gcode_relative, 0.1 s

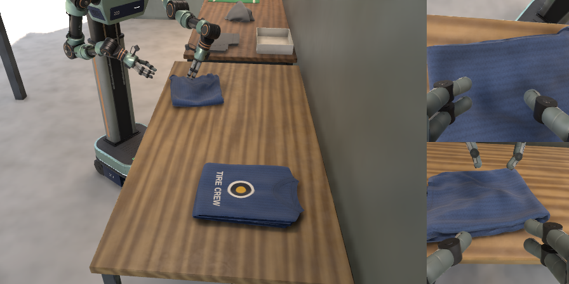R 423 -129 129, 73 47 -50, 58 -81 9, 56, tips 0 -37 146, 12 36 147, -12 36 147. L 584 -10 128, -33 -23 -91, -58 81 1, 56, tips 0 37 146, 12 -36 147, -12 -36 147. Base. Camera 1756 -1268 924, -52 63 -58, 77 64 0

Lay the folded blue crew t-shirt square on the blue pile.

T1 G91 G1 X0.7 Y-1.4 Z-0.5 A0.0 B0.0 C0.0 S57.1
T2 G91 G1 X1.3 Y-1.6 Z-0.6 A0.0 B0.0 C0.0 S56.5
M100 (base) 13.5 -15.6 1.0
